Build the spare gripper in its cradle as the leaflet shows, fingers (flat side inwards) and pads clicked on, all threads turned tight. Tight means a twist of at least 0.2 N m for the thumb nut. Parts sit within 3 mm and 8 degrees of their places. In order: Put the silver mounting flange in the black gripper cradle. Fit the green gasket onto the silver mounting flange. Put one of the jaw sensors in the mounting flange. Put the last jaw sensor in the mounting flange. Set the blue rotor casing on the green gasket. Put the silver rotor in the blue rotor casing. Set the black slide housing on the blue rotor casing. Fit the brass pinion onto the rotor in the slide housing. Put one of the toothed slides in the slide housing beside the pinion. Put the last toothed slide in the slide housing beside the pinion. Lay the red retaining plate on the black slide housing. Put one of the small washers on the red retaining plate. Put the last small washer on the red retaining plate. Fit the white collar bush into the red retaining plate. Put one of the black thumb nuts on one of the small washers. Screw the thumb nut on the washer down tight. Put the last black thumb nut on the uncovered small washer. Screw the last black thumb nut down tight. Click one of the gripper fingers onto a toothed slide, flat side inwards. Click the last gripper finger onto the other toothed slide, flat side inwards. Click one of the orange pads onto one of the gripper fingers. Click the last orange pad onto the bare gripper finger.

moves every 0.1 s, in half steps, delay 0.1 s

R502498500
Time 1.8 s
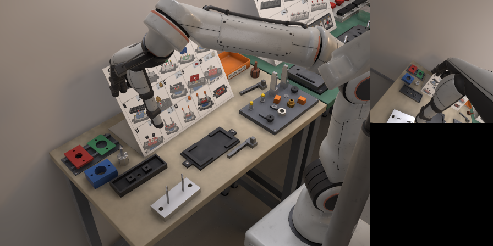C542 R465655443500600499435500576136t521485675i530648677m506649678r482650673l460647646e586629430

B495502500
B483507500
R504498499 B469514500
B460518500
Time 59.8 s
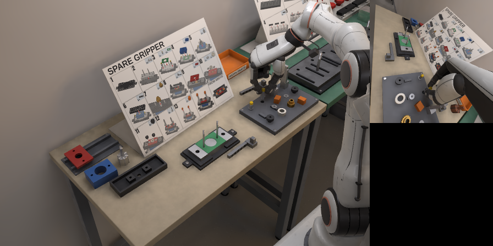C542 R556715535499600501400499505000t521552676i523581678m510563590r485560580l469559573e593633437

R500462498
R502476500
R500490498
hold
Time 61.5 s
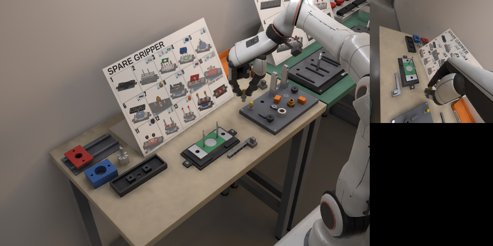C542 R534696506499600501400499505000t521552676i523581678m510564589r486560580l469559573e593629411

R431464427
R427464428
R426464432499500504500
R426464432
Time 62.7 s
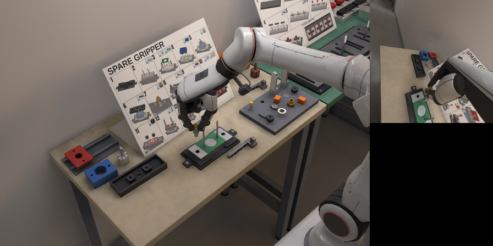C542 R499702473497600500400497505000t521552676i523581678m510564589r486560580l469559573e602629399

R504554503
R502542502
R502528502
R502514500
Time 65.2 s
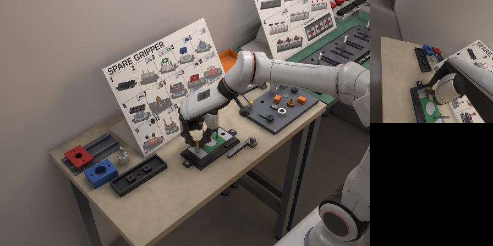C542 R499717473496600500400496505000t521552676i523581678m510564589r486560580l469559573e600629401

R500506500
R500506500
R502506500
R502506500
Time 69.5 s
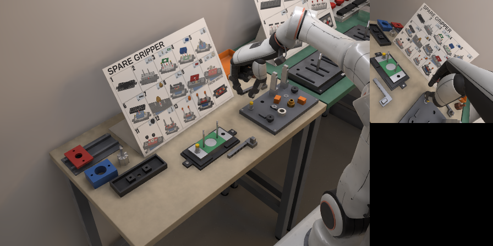C542 R540704518498600500413498549006t521547676i522586678m509562606r486557593l469555584e594629406

R530546533500508498500
R515546515502504498500
R505538503
R502528500502502498500
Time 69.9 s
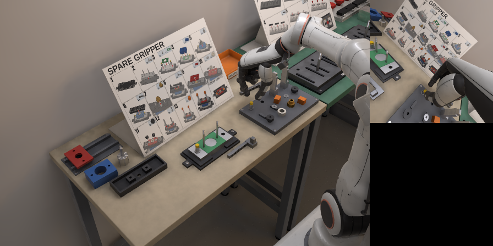C542 R546712524499600499416499554006t521547676i522586678m509562606r486557593l469555584e593629412

R502516498
hold
hold
R500498500
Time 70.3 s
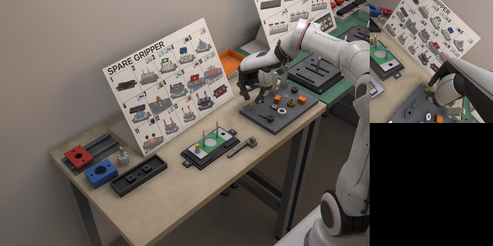C542 R546716524499600500416499555006t521547676i522586678m509562606r486557593l469555584e593629412

hold
R498502500
R498510500
R498516500502500500500
R498518500
R498518500
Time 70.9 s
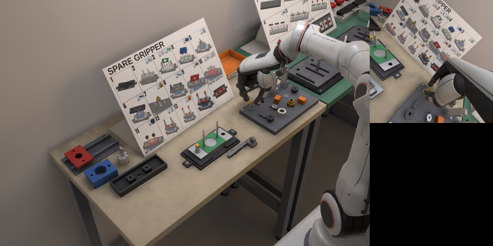C542 R545718525499600500416499555006t521547676i522586678m509562606r486557593l469555584e593629413

R500514500
R500510498
R500508498
hold
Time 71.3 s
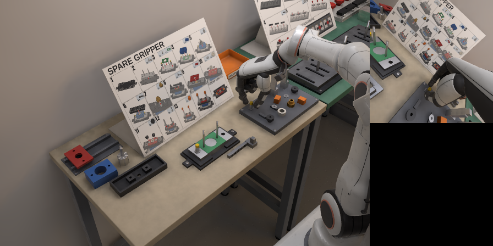C542 R545722525499600501416499555006t521547676i522586678m509562606r486557593l469555584e593629413

hold
hold
Rt500504500i500495500
hold
Rt500504500i500495500
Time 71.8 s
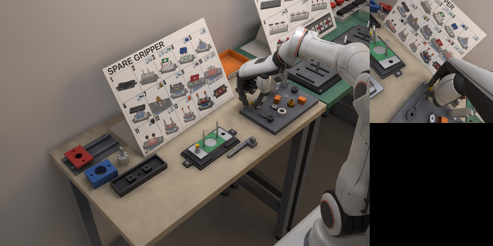C542 R545722525499600501416499555005t521547676i522586678m509562606r486557593l469555584e593629413

Rt500504500i501495500
Rt500504500i501495500
Rt500502499i500497499m500500499
Rt501506498i501494498m500500497r500500497l501501498
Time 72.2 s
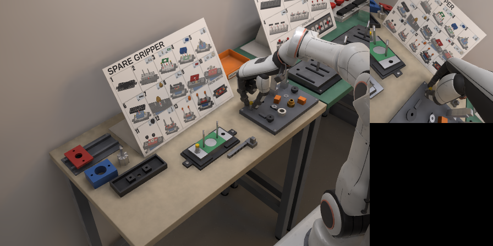C542 R545722525499600501416499555000t521551677i523581679m509562606r486557593l469555584e593629413

Rt501510496i501491496m500499495r500500496l501501496
Rr500500496
Rt501510497i502490497m500500495r500500496l501501496
Rm500500495r500500496l501501496
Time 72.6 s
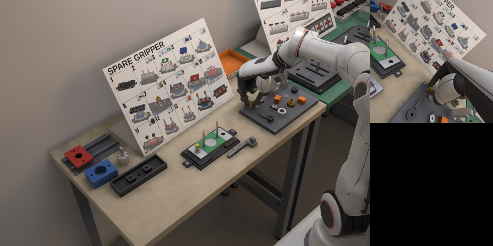C542 R545722525499600501416499555000t521552676i523580678m509561601r486557590l470556581e593629413

Rr500501496
Rm500500496r500501496l500501497
R502496500m500500496r500501496l500501497
R502490500
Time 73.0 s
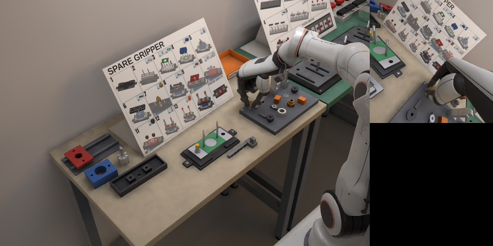C542 R545722525499600501416499555000t521552676i523580678m509562597r486558585l470557577e593629413

R500480498m500500496r499501497l500501497
R500470498
R500462498m500501497r499502498l500501498
R502456500
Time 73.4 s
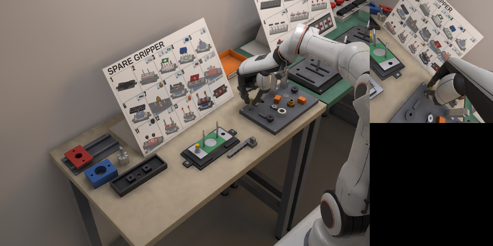C542 R545719525499600501416499555000t521552676i523580678m509562592r486558581l469558574e593629412

R502458500m500502498r500502499
R500464500
R500476498
R500488498
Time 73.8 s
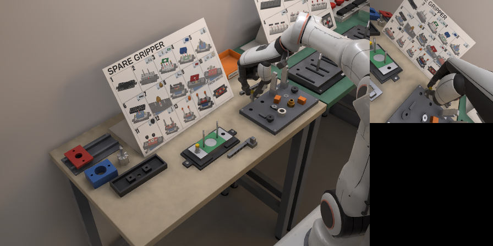C542 R545711525499600501416499555000t521552676i523580678m509564589r486560580l469559572e593629410

hold
hold
hold
hold
R492498488
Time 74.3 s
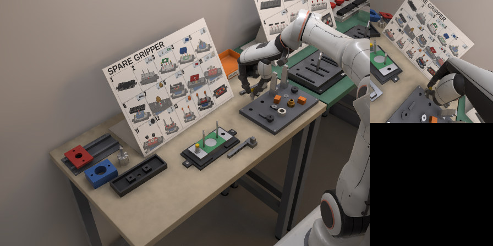C542 R545709524499600501416499555000t521552676i523580678m509564589r486561580l469559572e593629410

R482496476500500502500
R469492459502500502500
R461490447
R449490431502500502500
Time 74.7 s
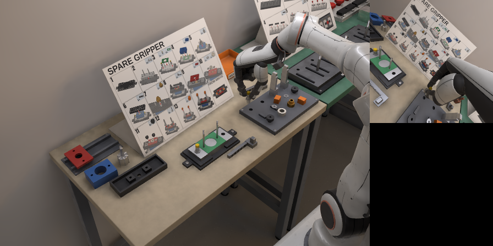C542 R540708518498600501416498555000t521552676i523580678m509564589r486561580l469559572e594629406

R440488421
R439488419502498502500
R442490423501498504500t502510498
R450504433501500504500
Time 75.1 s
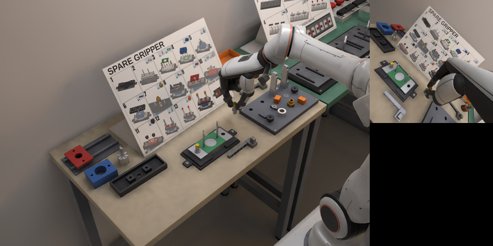C542 R527706502497600503416496554000t521552676i523580678m509564589r486561580l469559572e599630394

R461518447
R474532466
R489538486
R497532495
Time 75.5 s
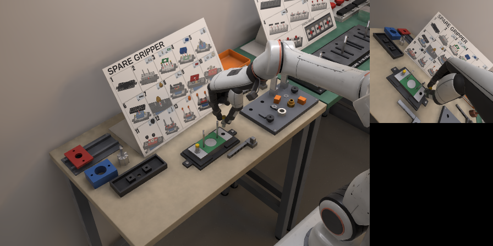C542 R520710492496600504416495555000t522552677i523580678m509564589r486561580l469559572e605632389

R500522500
hold
R502502500500500502500
hold
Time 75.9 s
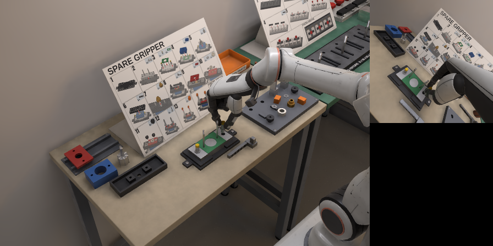C542 R519715492496600503416495555000t522552677i523580678m509564589r486561580l469559572e605631390

hold
hold
R502502500
R502504500
R502506500
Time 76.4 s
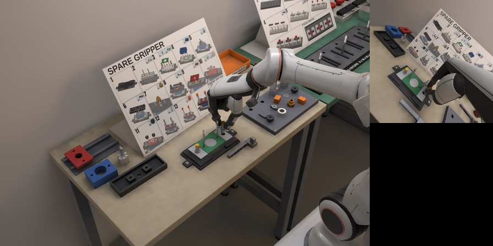C542 R519715492495600503416494554000t522552677i523580678m509564589r486561580l469559572e605631390

R502506500
R502506500
R502504500
R500504500
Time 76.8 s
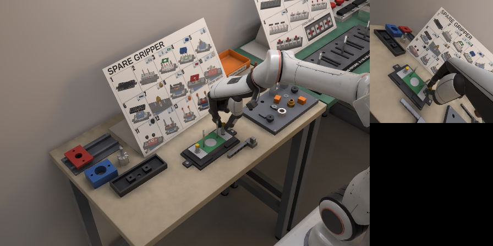C542 R520716492495600503416494554000t522552677i523580678m509564589r486561580l469559572e605631390

R500504500
R500504500
R502504500
R502506500
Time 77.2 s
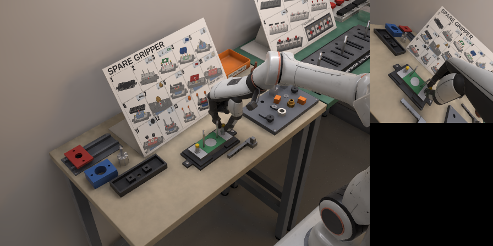C542 R520717492495600503416494555000t522552677i523580678m509564589r486561580l469559572e604631390

R502508500
R500508500
R500508500
R500506500
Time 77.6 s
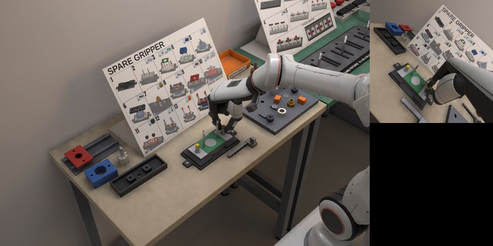C542 R520719492495600503416494555000t522552677i523580678m509564589r486561580l469559572e604631391

R502504500
R502504500
hold
hold
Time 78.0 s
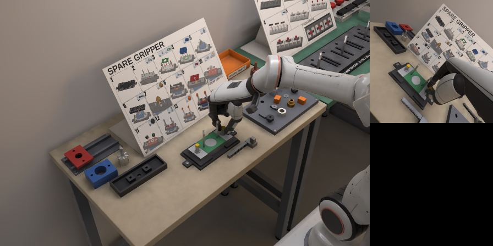C542 R520720492495600503416494555000t522552677i523580678m509564589r486561580l469559572e604631391

Rt502507498i501492498
Rt500502499i500497499
Rt500499500i500501500
Rt500499500
Rt500498500i500502500
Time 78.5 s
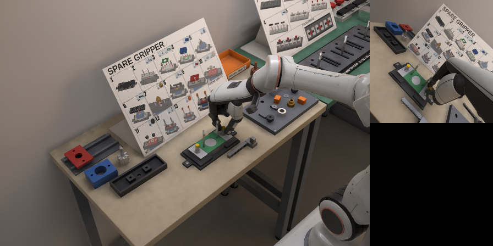C542 R520720492495600503416494555000t522551677i523581679m509564589r486561580l469559572e604631391

Rt500498500i500502500
R500500500t500495500i499506500m500499502r500499502l500499502
Rt500497500i499505500m500500503r500498506
Rm500498510r500498505l501497507
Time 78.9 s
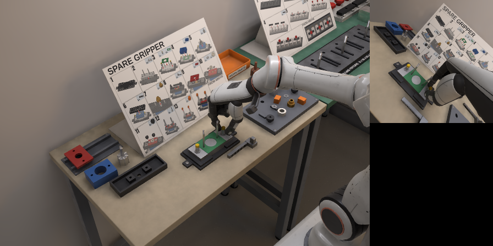C542 R520721492495600503416494555004t522548677i523584679m509564589r486560580l469559573e604631391

Rt499500500i499500500m500499506r500498510l501498504
Rm499499510r500499507l501497505
Rm499500508r500499506l501498504
Rr500500503
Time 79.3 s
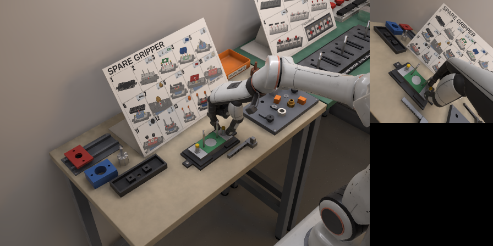C542 R520721492495600503416494555006t521546677i522587679m509562598r486557590l469556579e604631391

R502496500l501500503
R502490500m500500501
R500476500l500501502
R500464500
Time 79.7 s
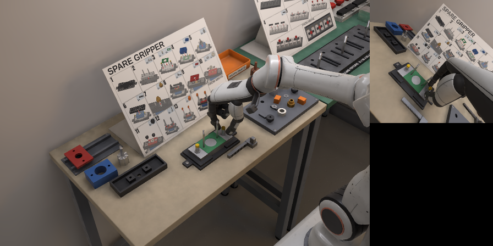C542 R520720492495600503416494555006t521546677i522586679m509562605r486557593l470554583e604631391

R502452498
R502446500
R502452500l500500501
R500462500
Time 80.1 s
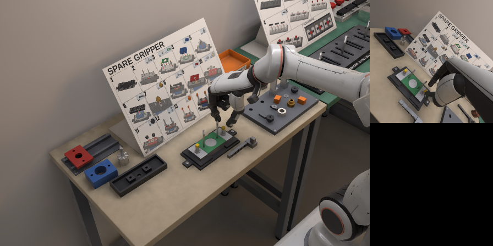C542 R520710492495600503416494555006t521547677i522586679m509562605r486557593l470555584e605632389

R500478500
hold
hold
hold
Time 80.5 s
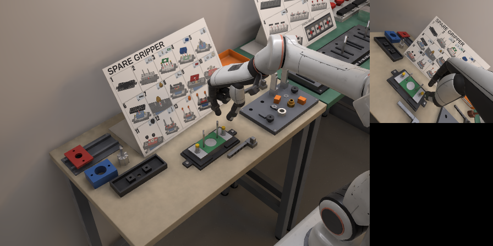C542 R520705492495600503416494555006t521547677i522586679m509562605r486557593l469555585e606632388

hold
Rt500498500i500504500m500500501
Rt500485503i499519503m499501516
Rt500465503i504539503m498513544
Rt500448500i509550500m498553566
